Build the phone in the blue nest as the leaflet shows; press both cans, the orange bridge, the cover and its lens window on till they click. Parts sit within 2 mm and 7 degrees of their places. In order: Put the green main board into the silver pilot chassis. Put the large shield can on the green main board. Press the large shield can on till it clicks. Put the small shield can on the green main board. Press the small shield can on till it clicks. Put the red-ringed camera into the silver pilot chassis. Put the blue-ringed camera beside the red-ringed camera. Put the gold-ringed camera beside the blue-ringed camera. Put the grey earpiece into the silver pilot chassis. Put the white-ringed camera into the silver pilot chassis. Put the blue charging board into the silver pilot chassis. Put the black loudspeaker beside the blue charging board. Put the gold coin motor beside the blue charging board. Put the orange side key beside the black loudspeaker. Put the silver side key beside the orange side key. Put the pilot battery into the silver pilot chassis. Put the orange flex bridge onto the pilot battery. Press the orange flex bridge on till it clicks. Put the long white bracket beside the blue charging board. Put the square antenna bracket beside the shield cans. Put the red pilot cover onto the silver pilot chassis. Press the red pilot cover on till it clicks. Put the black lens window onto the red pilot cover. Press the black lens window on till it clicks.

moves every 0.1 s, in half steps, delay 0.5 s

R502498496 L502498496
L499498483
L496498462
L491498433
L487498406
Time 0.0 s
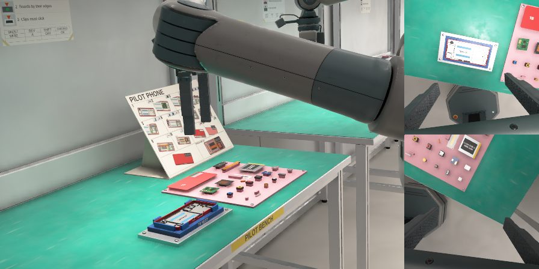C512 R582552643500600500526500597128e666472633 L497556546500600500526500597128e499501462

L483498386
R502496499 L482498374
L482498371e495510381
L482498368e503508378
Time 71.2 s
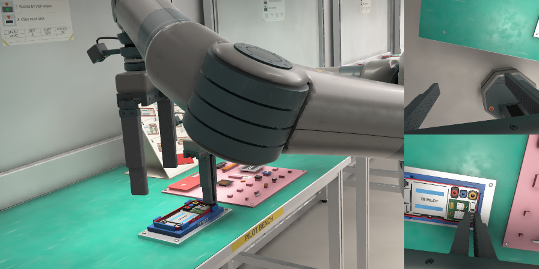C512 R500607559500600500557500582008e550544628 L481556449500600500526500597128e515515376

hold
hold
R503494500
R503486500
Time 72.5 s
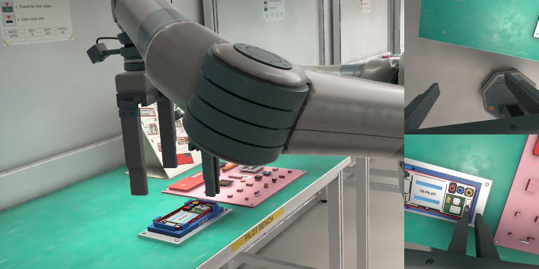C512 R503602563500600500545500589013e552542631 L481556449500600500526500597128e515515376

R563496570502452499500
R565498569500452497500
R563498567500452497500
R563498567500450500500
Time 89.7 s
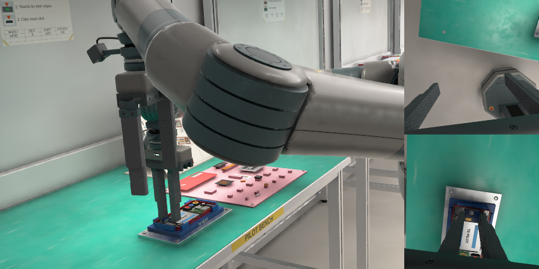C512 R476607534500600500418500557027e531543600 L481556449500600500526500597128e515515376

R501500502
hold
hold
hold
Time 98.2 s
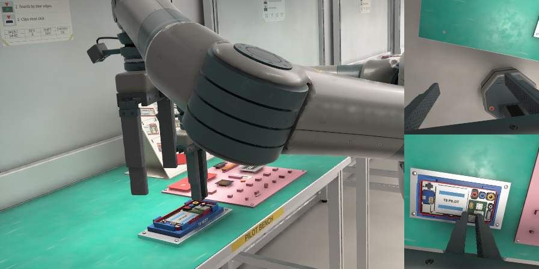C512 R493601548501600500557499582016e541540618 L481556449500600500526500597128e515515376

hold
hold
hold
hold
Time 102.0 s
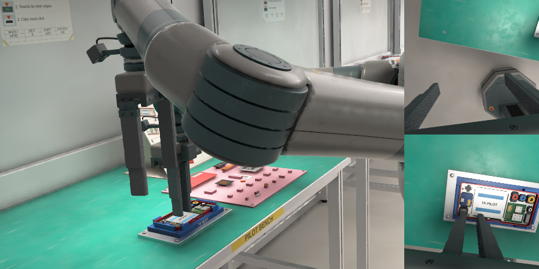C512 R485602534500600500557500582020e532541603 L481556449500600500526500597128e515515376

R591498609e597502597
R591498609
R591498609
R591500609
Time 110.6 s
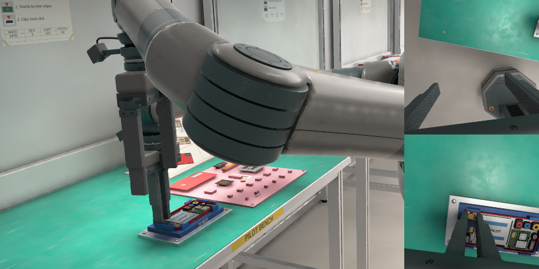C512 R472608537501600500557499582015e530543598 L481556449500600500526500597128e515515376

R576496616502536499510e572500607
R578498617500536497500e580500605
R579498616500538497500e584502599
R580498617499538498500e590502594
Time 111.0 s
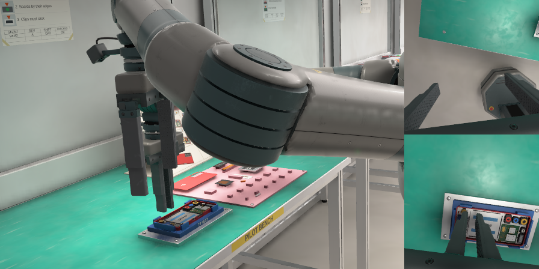C512 R475602542500600500558500581016e533541605 L481556449500600500526500597128e515515376

R580498617500538500500
R578498617500536500500
R578498617502536499500
R578498617500536497500
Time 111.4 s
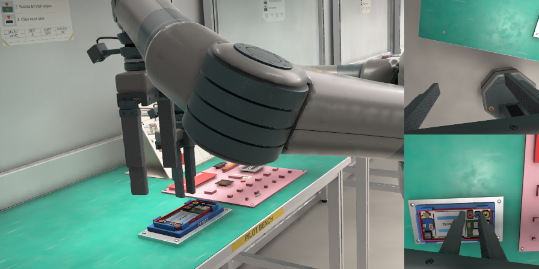C512 R487601561499600500573500568026e545540623 L481556449500600500526500597128e515515376

R579498616500538497500
R579498616500538497500
R578502614500538500500e615496555
R573512608500536500500
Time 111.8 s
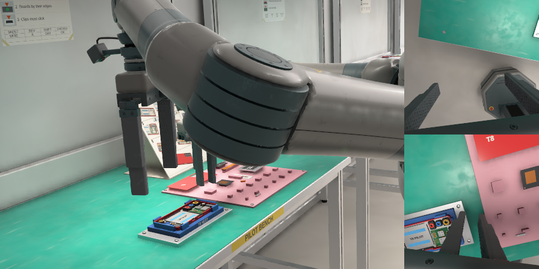C512 R500601581499600500586501551026e562541639 L481556449500600500526500597128e515515376

R567524597500534500500
R549538571502524499500
R528542542
R512532516
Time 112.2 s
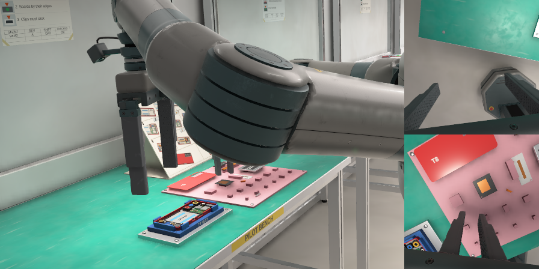C512 R513601600500600500595500531026e581542651 L481556450500600500526500597128e515515376

hold
hold
hold
hold
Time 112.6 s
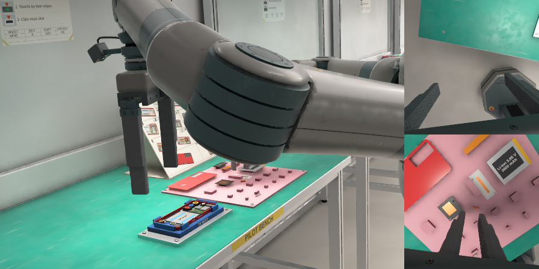C512 R524604617500600499599500512026e599542658 L482556450500600500526500597128e515515376

hold
hold
R500498497
R499498496
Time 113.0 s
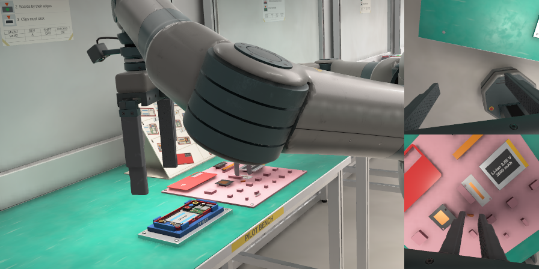C512 R525609619500600500600500510026e601544659 L481556450500600500526500597128e514515376

hold
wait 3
R501506502
R501516504500502500500
R501524504
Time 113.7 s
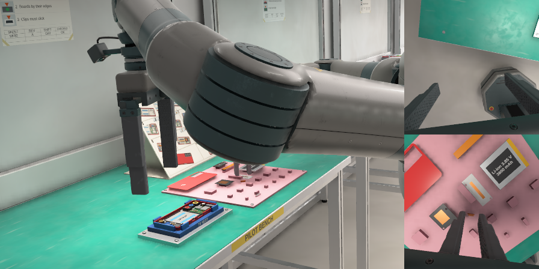C512 R525609619500600500599500510026e600544659 L482556450500600500526500597128e514515376

R501526504
R502520503
R501512502
hold
hold
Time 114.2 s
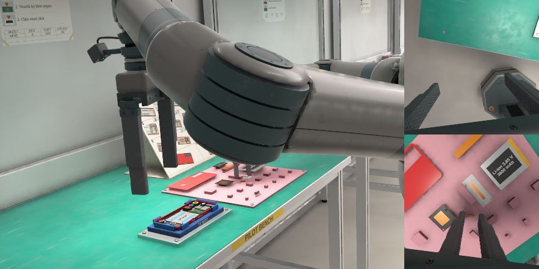C512 R525610619500600500600500510026e600544659 L482556450500600500526500597128e514515376

hold
R502500499
hold
hold
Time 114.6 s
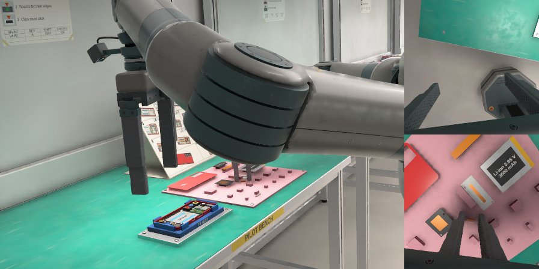C512 R525614620500600500600500509026e601546659 L482556450500600500526500597128e514515376

hold
hold
R502498499500500500487
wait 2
R502498499500500500496
R502490499
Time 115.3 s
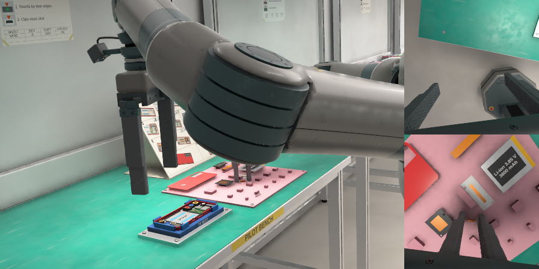C512 R525614620500600500600500509026e600546659 L482556450500600500526500597128e514515376

R502476499
R499456496
R496436485
R485432458500494500500
R468444421500480500500e429476478 Le497504502
R454464391500466500500
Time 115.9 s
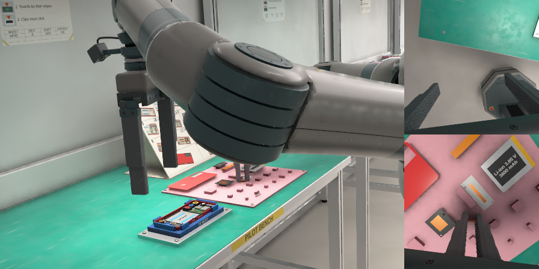C512 R525614620500600500600500509015e600546659 L482556450500600500526500597128e514515376

R446482374500460500500
R444492368500458500500
R444496365498458501500
R444496365498456501500e381496431
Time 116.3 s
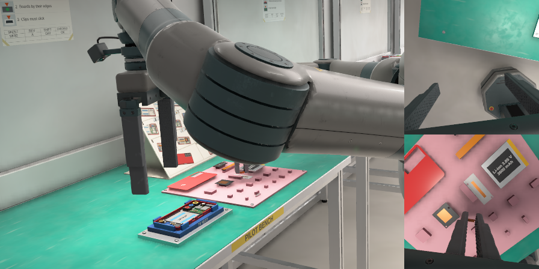C512 R524605618500600500600500510015e598543658 L482556450500600500526500597128e514515376

R444498365498456501500
R444498365498458501500
R444498365498458501500
R444498368498458501500
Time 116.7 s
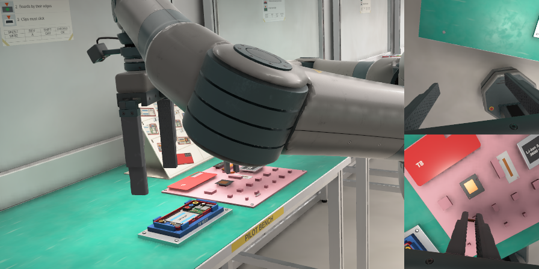C512 R515601598500600500595499530015e581541651 L481556450500600500526500597128e514516376

R444498368498458501500
R445502370500458503500
R448506373500456503500e417500392
R455516392500464503500
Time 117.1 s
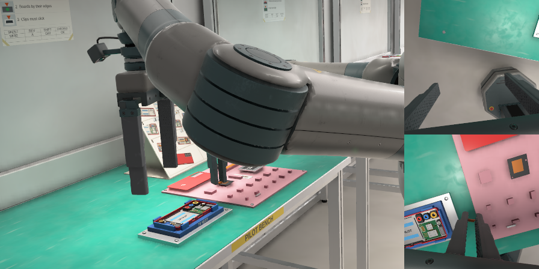C512 R505601576501600500585500553015e562541639 L481556450500600500526500597128e514516376

R469526425
R484528457
R494520482498498501500
hold
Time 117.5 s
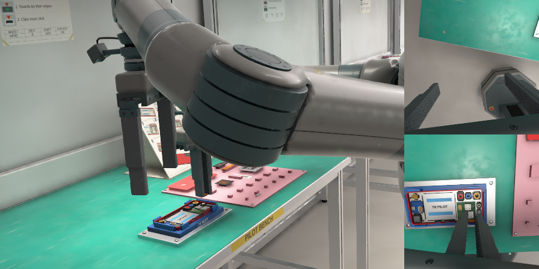C512 R496601554501600500569500572015e545541622 L481556449500600500526500597128e514515376

hold
hold
hold
hold
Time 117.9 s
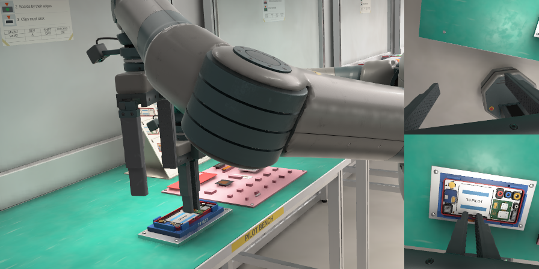C512 R489605539500600500557500582015e536542610 L481556449500600500526500597128e514516376

hold
R504498505
hold
hold
R504498502
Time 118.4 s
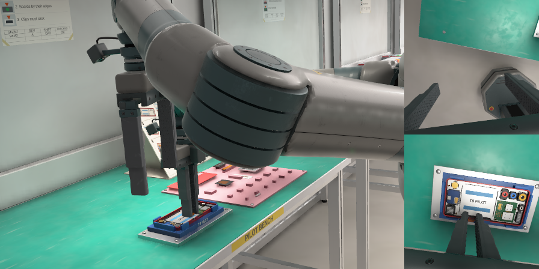C512 R489606538500600500557500582015e536543609 L481556449500600500526500597128e514516376

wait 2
R503502500500498500500
R503506500
R503510500
R501510502
hold
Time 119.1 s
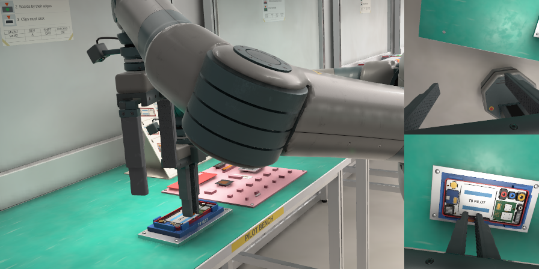C512 R489606538500600500557500582015e536543609 L481556449500600500526500597128e514516376

R501502502
hold
R503500500
hold
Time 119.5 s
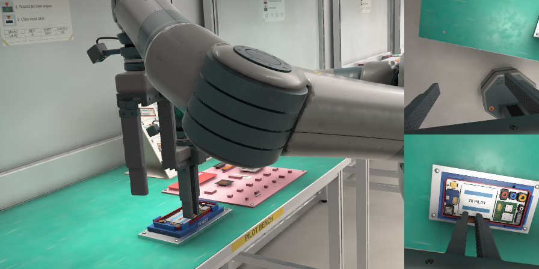C512 R489607538500600500556500583015e536544609 L481556449500600500526500597128e514516376

hold
R503498500
R503496500
R503498500
R503500500
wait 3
R501498502500500500510
R501498502500500500504
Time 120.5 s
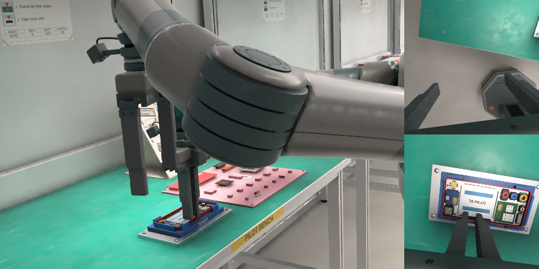C512 R489608538500600500556500583015e536544609 L481556449500600500526500597128e514516376

R501496502
R503488500
R504478502
R507470505
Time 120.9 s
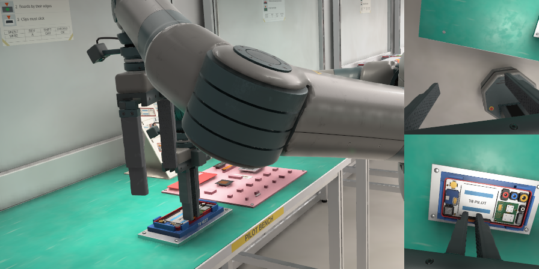C512 R489608538500600500556500583020e536545609 L481556449500600500526500597128e514516376

R512468511500498500500
R524470524500484500500
R535476538500470500500
R545482551500458500500
